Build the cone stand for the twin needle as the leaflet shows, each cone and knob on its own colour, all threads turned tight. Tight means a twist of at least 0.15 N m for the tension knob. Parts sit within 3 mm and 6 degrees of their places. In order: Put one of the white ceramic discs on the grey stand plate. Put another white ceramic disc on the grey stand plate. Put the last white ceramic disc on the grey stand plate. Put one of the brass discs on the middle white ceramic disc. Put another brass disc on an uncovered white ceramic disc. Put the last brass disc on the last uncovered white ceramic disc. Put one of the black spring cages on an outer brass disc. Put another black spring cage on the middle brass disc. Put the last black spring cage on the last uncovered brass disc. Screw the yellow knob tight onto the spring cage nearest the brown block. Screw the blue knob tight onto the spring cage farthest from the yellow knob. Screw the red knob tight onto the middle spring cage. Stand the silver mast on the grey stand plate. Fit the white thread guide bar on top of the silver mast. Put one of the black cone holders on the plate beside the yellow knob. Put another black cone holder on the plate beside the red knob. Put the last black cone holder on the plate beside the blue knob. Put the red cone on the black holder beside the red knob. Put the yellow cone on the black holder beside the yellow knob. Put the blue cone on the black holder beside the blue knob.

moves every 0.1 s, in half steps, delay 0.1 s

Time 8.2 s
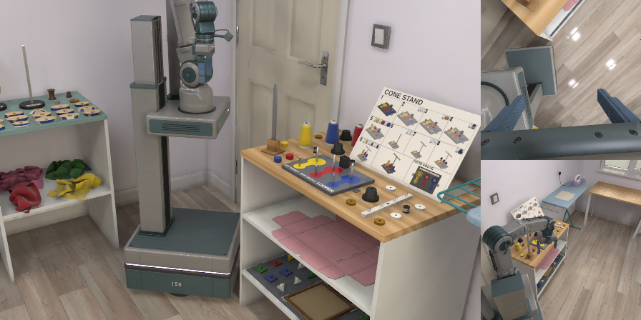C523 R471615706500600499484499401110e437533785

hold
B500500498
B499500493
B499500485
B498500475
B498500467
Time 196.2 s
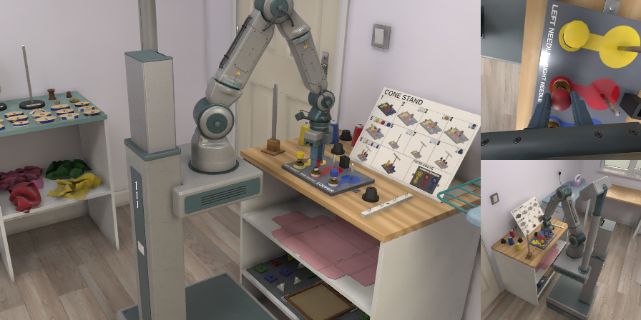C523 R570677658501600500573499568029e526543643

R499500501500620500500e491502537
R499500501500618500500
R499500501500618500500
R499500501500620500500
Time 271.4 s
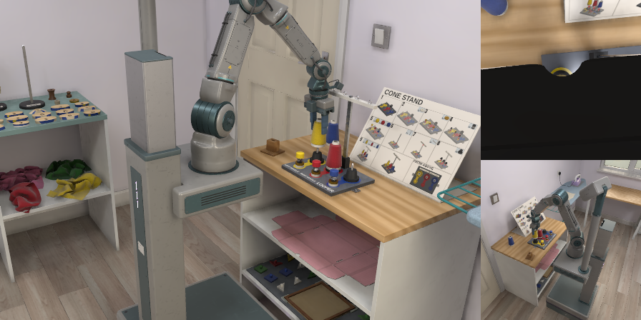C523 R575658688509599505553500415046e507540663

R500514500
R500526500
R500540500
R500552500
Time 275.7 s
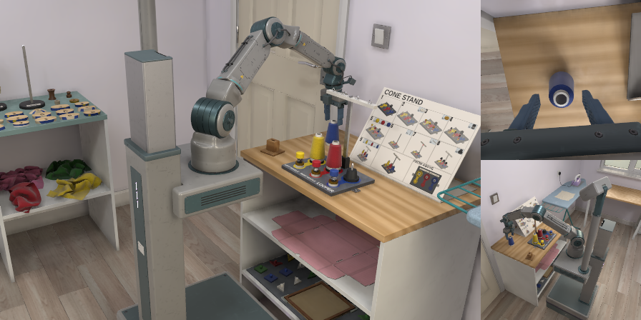C523 R598669743509599505553500415063e526573697

R497536500
R499528499
R500518500
R500510500
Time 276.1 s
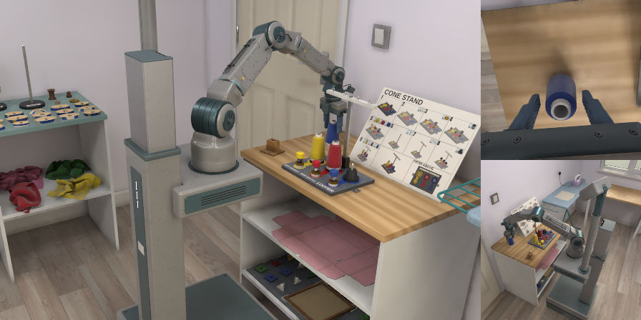C523 R598676743509599505553500415063e527576699

hold
hold
R500500500500500500460
R500500500500500500460
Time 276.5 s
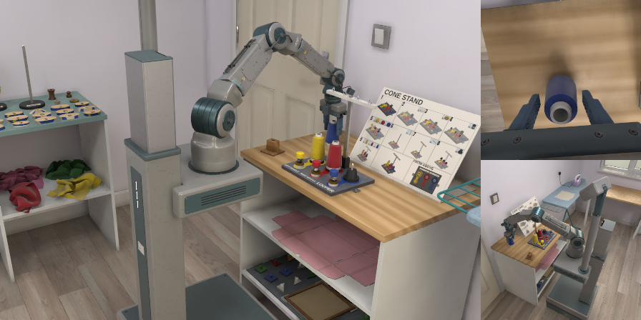C523 R598678743509599505553500415063e528577699

R500500500500500500460
R500500500500500500490
R500500500500500500490
R500500500500500500490
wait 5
R499472499
R499442499
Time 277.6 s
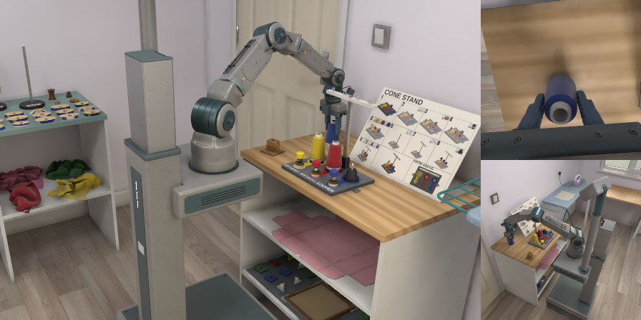C523 R598678743509599505553500415047e528577699

R496410496
R489396491
R476388484
R461390474
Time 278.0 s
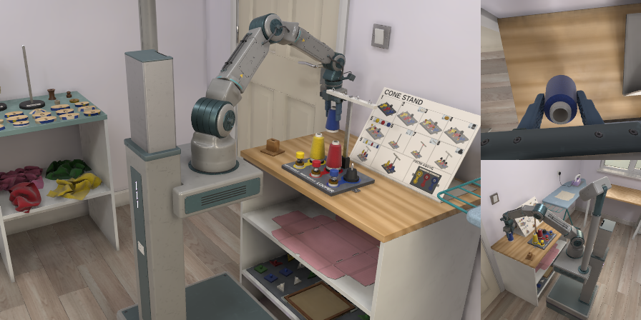C523 R597660742509599506553500415047e524569695

R446406461e440428458
R430424448
R421448435
R418468420
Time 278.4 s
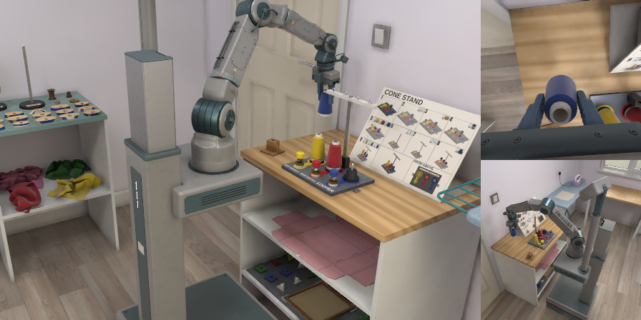C523 R585642734509599506553500415047e513555686

R426484408
R434492400
R450496393
R466498386499498501500
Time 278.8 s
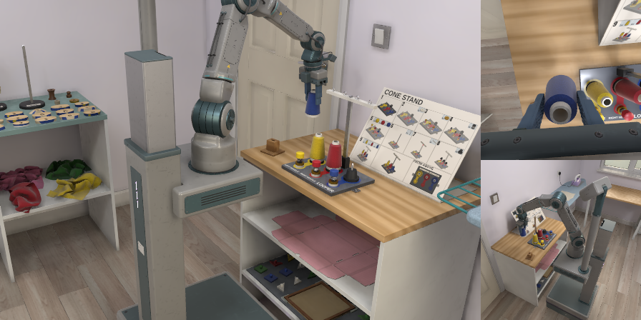C523 R571639715509599506553500415047e501542670

R484500382
R500500381
R515500383
R531502388
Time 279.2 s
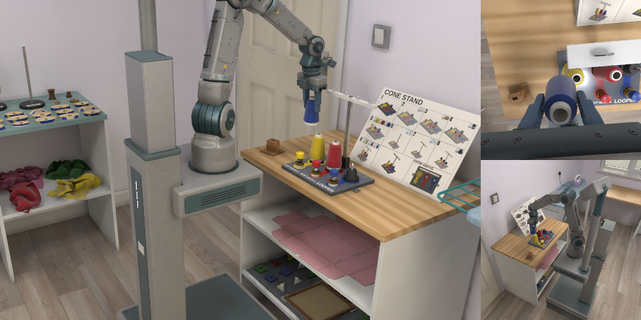C523 R569639692509599506554500416047e497535655

R546502392
R559504397
R569506404
R576512408e553516524
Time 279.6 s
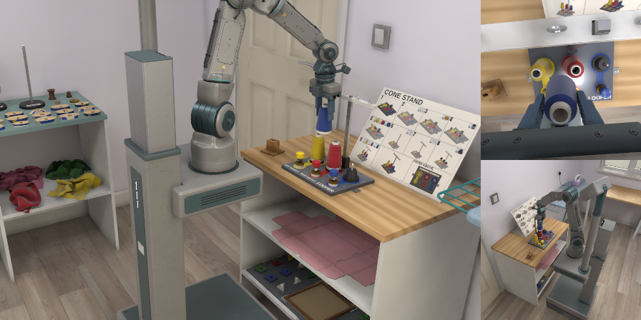C523 R578639670509599505554500416047e499535649

R581522417e567524530
R581536425e577532529
R568554441e580536523
R550566460
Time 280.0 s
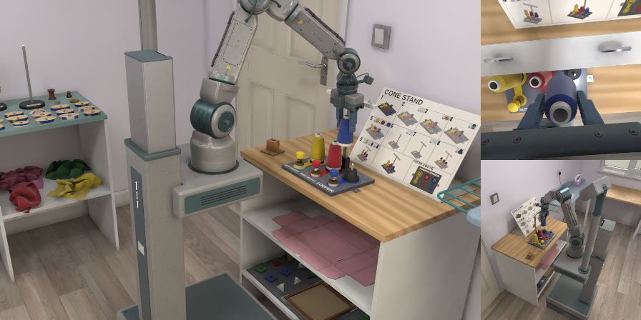C523 R594645654508600505554500416047e512539654

R527564479
R513552490501502499500
R503528497
R500510500
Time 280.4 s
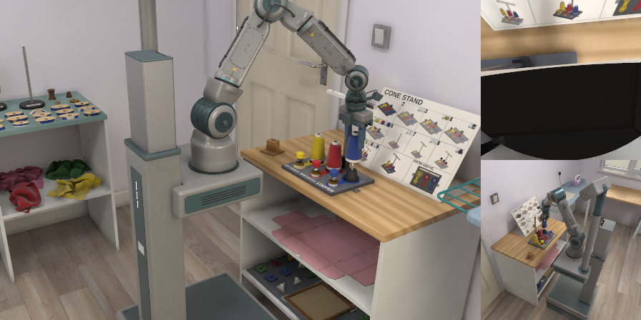C523 R599657649509599505553500415047e524545657

hold
hold
hold
R500502500
R500508500
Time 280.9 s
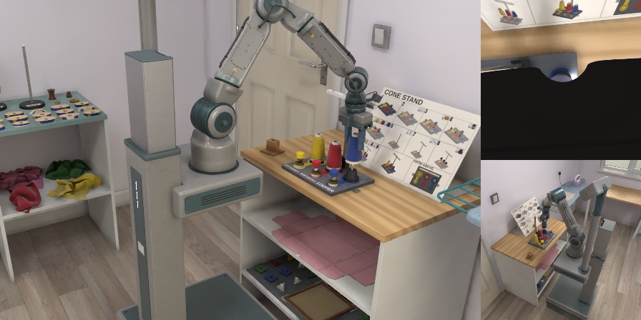C523 R599657650509599505553500415047e525545657

R500512500
R500516500
R499526499
R499540499
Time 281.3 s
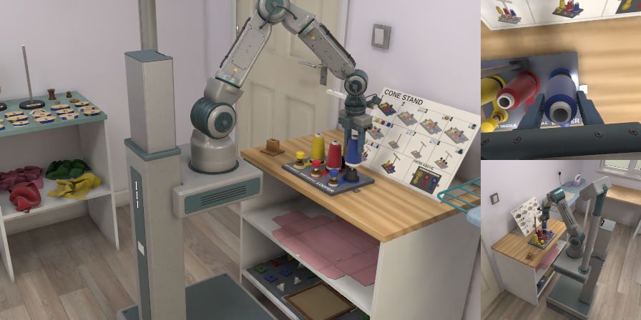C523 R600660650509599506553500415047e526546657

R500552500
R500554500
R500540500
R500522500
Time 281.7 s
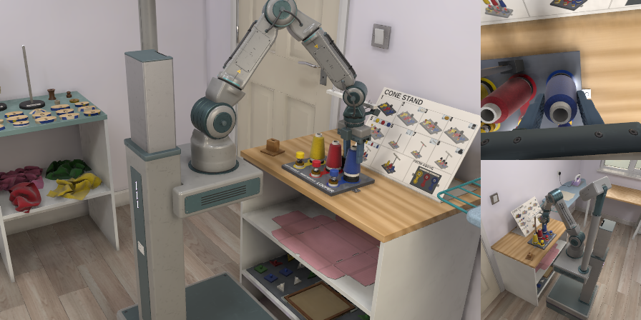C523 R599670650509599505553500415047e531550658

hold
hold
hold
R500500500500500500516
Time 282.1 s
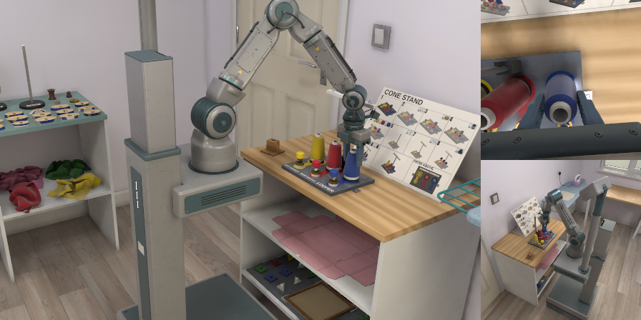C523 R599672650509599505553500415047e533551658

hold
hold
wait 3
R500474500
R497448500
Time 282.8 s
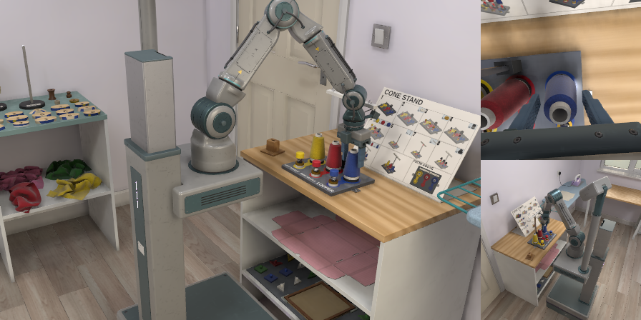C523 R600672650509599505553500415063e533551658

R483424497
R465416492500500500514
R445414486
R431416483500498500515
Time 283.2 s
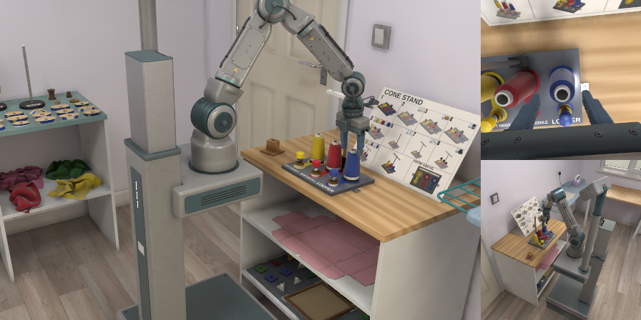C523 R596659649509599506553500415065e524544655

R431418483
R437416483
R449418488
R461424491
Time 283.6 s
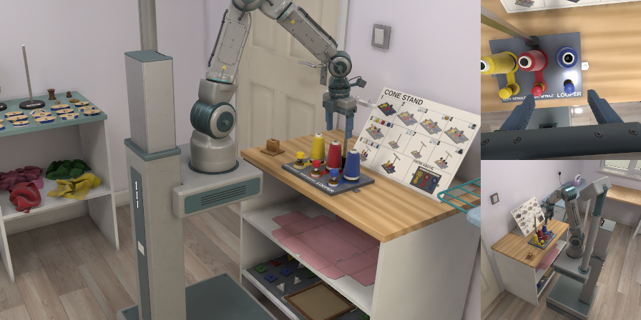C523 R583642646510599506554500416080e504535645

R475438494
R482454495499500501500
R490476498
hold
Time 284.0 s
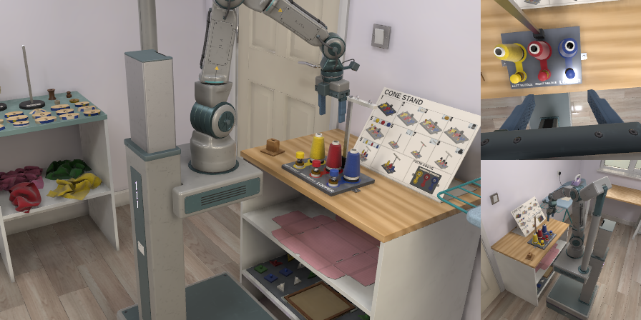C523 R577629644509599506553500416080e492532635

R500500500
hold
hold
hold
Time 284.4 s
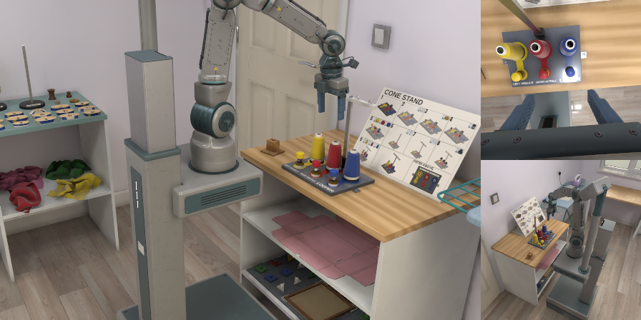C523 R576628644509599505554500416080e492532634

hold
hold
hold
hold
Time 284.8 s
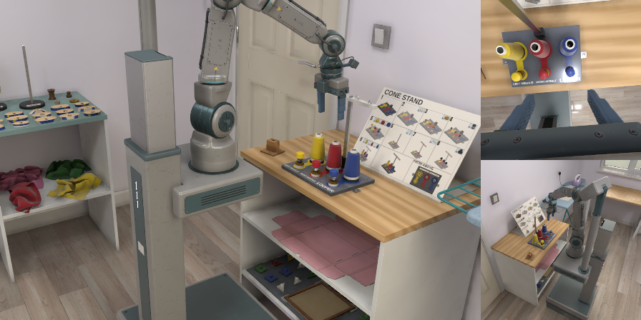C523 R576628644509599505554500416080e492532634

hold
hold
hold
hold
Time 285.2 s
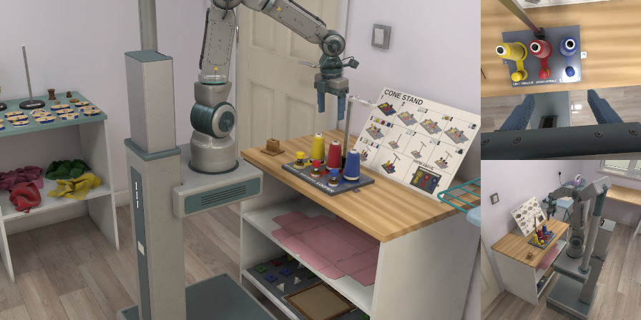C523 R576628644509599505554500416080e492532634

done
